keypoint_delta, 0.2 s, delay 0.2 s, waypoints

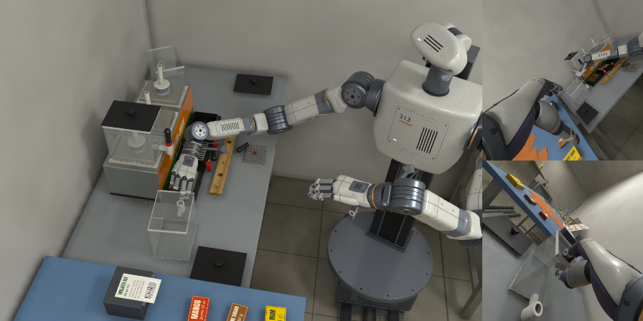R -185 1385 1135, -26 85 -46, -4 -48 -87, 0, tips 15 37 124, 24 52 124, 9 52 125, -10 40 60, -21 40 55. L 244 1069 859, -31 93 19, 80 36 -48, 96, tips 15 12 123, 21 -106 124, 4 -106 125, -13 -107 122, -28 -104 102. Base. Camera 1527, 0 73 68, 100 -1 0

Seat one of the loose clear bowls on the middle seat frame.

R500494500500500500500500500t502518493i498493497m497489494r500501496l500500498 L500500500500500500500500500 B499500500
